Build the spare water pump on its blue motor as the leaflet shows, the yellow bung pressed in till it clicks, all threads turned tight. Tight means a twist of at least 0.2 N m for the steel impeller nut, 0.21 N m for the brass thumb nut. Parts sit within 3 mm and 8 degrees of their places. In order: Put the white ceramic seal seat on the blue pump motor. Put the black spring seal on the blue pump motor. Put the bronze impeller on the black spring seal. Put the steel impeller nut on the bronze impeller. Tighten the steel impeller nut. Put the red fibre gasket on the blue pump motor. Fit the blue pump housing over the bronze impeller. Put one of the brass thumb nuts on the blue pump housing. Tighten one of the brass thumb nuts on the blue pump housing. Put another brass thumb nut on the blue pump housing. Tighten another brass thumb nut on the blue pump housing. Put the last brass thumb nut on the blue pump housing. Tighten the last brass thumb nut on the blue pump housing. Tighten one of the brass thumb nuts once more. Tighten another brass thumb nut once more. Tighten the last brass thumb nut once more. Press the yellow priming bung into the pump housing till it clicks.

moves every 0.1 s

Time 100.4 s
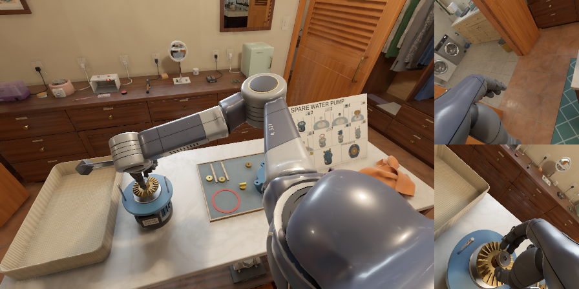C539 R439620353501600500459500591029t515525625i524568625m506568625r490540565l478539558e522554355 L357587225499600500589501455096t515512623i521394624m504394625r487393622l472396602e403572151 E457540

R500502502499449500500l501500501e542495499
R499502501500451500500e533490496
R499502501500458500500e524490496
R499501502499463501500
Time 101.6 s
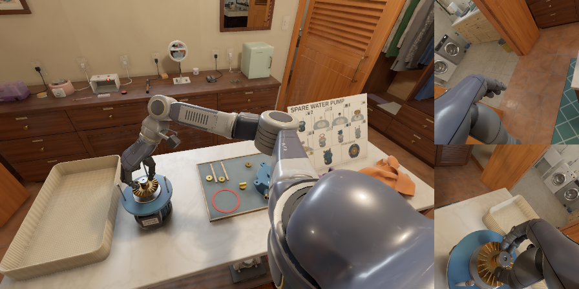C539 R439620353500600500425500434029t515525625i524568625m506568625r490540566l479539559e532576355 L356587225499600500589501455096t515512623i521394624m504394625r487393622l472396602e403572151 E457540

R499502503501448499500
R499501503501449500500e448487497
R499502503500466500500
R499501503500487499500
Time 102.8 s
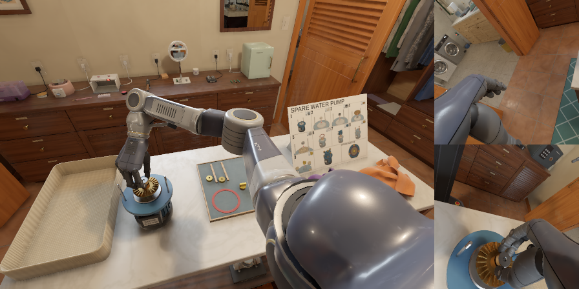C539 R439620353500600500476500403021t515527625i524561626m506563625r490540566l479539559e511573354 L357587225499600500589501455096t515512623i521394624m504394625r487393622l472396602e403573151 E457540

Rt501513497i499498499m500497499r500500498l500500498
R499502503500501500500m500496499r500500497
R499502502500517500500i499496499r500500497l501500497
R499502502500538500500m500495498r500500497e543500506
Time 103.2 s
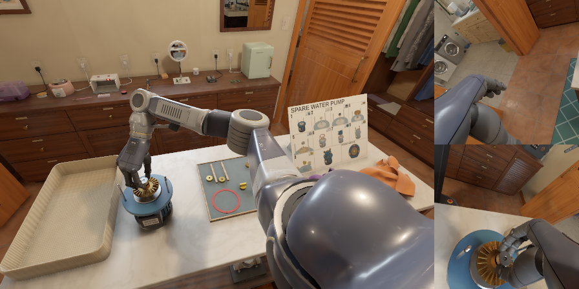C539 R439620353501600501458501409019t515529624i524563626m507563625r490540563l479540556e515574354 L357587225500600500589500455096t515512623i521394624m504394625r487393622l472396602e403573151 E457540

R499502502500549500500t501511497i499495498r500500497l501501498
R500502502500551501500t501512497i499494498r500500497l500500498e551493501
R499502503500550501500t502513496m499494498r500500497l500500498
R499502503500547501500l500500498e534473498
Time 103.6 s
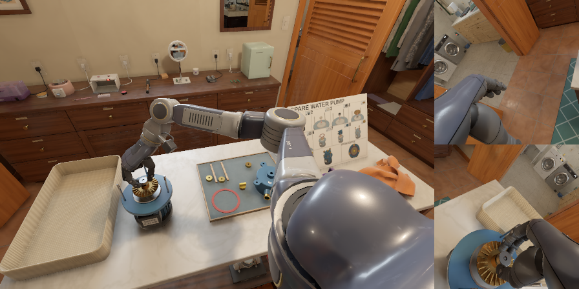C539 R439620353501600501407501463018t514530624i524562625m506562625r490540559l479540554e536573355 L357587225499600500589501455096t515512623i521394624m504394625r487393622l472396602e403572151 E457540

R499502502500543501500i499494498r500501497l500501498e524460498
R499502502500538501500l500501498
R499501503499535501500
R500502503499534501500
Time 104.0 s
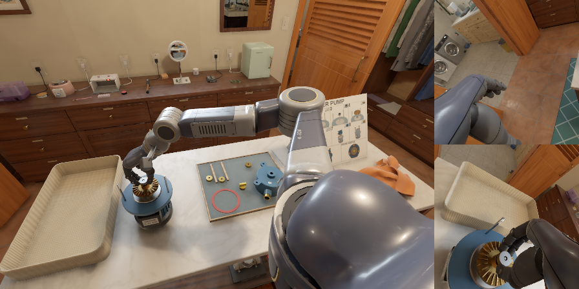C539 R439620353500600500402500519018t514530624i524562625m506562625r490541557l478541551e542560354 L356587225499600500589501455096t515512623i521394624m504394625r487393622l472396602e403573151 E457540

R500502502500534500500r500501499l500501499e488477500
R499502502500534499500
R499502503499537500500
R500502503500543500500e462487502
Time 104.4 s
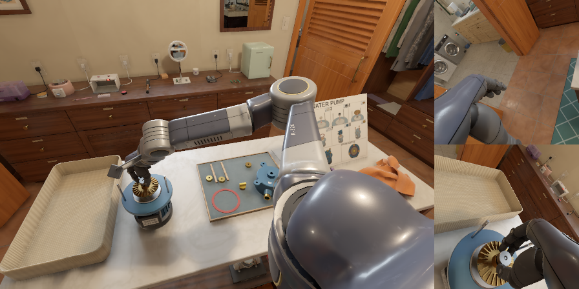C539 R439620353500600500425500567018t514530624i524563625m506563625r490542556l478542551e537555355 L357587225499600500589501455096t515512623i521394624m504394625r487393622l472396602e403572151 E457540

R500502503500548500500
R499502503500550500500i499493498r499501500e445494499
R499502503500552500500e440495495
R500502502500553499500
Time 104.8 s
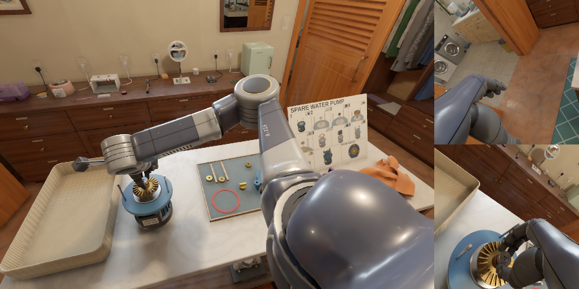C539 R439620353499600501492499600018t514530624i524562625m506562625r490543556l478542551e518555355 L357587225499600500589501455096t515512623i521394624m504394625r487393622l472396602e403572152 E457540

R500502502500546499500t502508498i499496499m500496498e449503490
R500502502500527499500t500502500i500499500m500499500
Rt500499500i500501500m500501500
Rt501498500i500503500m500503500
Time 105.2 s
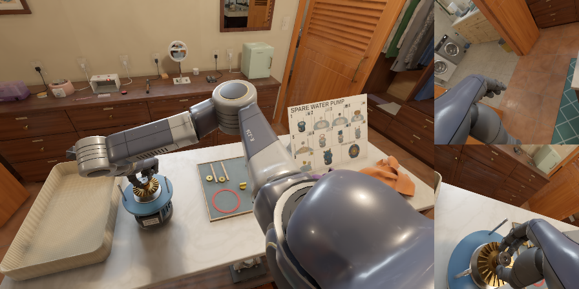C539 R439620354500600501525499597021t514528624i525563625m506563625r489543556l478542551e507557353 L357587225499600500589501455096t515512623i521394624m504394625r487393622l472396602e403572152 E457540

Rt501497500i500504500m500504500
Ri500504500m500504500
Rm500503500r500499500
Ri500502500m500502500r500500503l500499501
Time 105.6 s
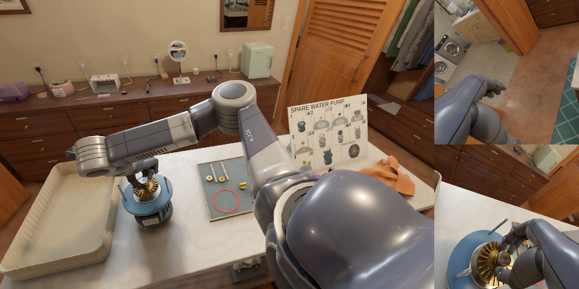C539 R439620353500600501525499597028t514525624i525567625m506568625r490542556l478542551e506557353 L357587225499600500589501455096t515512623i521394624m504394625r487393622l472396602e403572151 E457540

Ri499501500r500500504l501498505
Ri499501500r500499503l501498504
Rr500498506l501499506
hold
